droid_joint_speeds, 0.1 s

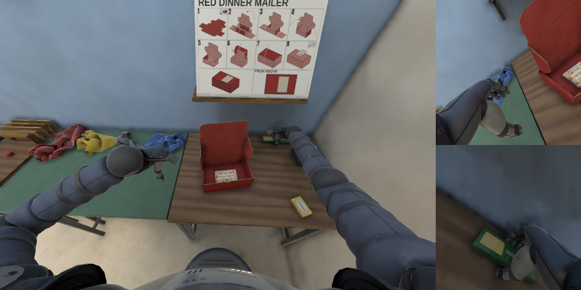R joints 51 18 -26 30 32 -33 1, 757 -344 890, 13 -1 -99, 99 -7 13, 58, tips 15 7 124, 21 80 125, 4 80 126, -12 80 122, -28 79 109. L joints 30 53 -40 139 31 -95 62, 428 212 1068, 0 0 -100, -100 -6 0, 73, tips 15 -3 125, 21 -91 126, 4 -90 125, -12 -91 122, -28 -91 109. Torso joints 835. Base. Head 1 49. Camera 128 1 1544, 66 1 -75, 1 -100 0

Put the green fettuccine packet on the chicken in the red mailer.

[0.00, 0.00, 0.00, 0.00, 0.00, 0.00, 0.00, 0.45, 0.000, 0.010, 0.000, 0.000, 0.000, 0.000, 0.000, -0.015, 0.000, 0.000, -0.015, 0.000, 0.000, -0.023, 0.000, 0.00, 0.00, 0.00, 0.00, 0.00, 0.00, 0.00, 0.25, 0.000, 0.000, 0.000, 0.000, 0.000, 0.000, 0.000, 0.000, 0.000, 0.000, 0.000, 0.000, 0.000, 0.000, 0.000, 0.000, 0.000, 0.000, 0.00, 0.00, 0.00]
